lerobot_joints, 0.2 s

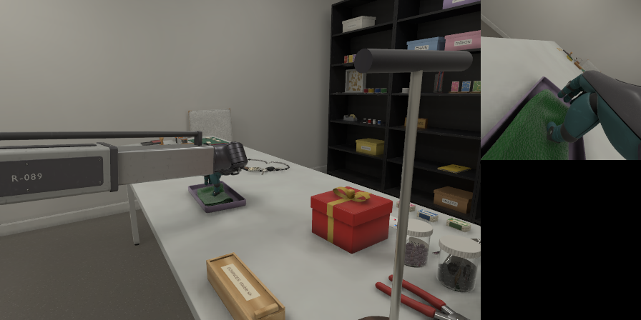R joints 30 83 237 59 -74 -88, 782 -219 34, 27 26 -93, 65 66 37, 52, tips 15 16 121, 21 83 123, 4 83 123, -13 83 119, -28 84 106. Torso joints 513. Camera -168 -665 379, 92 32 -23, 32 -95 -4
{"j1.pos": 29.9, "j2.pos": 83.2, "j3.pos": 237.2, "j4.pos": 59.4, "j5.pos": -73.5, "j6.pos": -88.3, "grip.pos": 56, "thumb_x.pos": 14.9, "thumb_y.pos": 15.7, "thumb_z.pos": 121.0, "index_x.pos": 20.9, "index_y.pos": 83.0, "index_z.pos": 123.1, "middle_x.pos": 3.8, "middle_y.pos": 82.7, "middle_z.pos": 123.0, "ring_x.pos": -12.7, "ring_y.pos": 83.2, "ring_z.pos": 119.4, "little_x.pos": -28.0, "little_y.pos": 83.9, "little_z.pos": 105.9, "t1.pos": 513.0}

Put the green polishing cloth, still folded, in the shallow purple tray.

{"j1.pos": 30.6, "j2.pos": 83.1, "j3.pos": 236.4, "j4.pos": 59.4, "j5.pos": -74.0, "j6.pos": -88.7, "grip.pos": 66, "thumb_x.pos": 14.9, "thumb_y.pos": 5.6, "thumb_z.pos": 121.9, "index_x.pos": 21.0, "index_y.pos": 83.1, "index_z.pos": 122.6, "middle_x.pos": 3.8, "middle_y.pos": 82.9, "middle_z.pos": 123.0, "ring_x.pos": -12.7, "ring_y.pos": 83.3, "ring_z.pos": 119.4, "little_x.pos": -28.0, "little_y.pos": 84.2, "little_z.pos": 106.0, "t1.pos": 512.8}
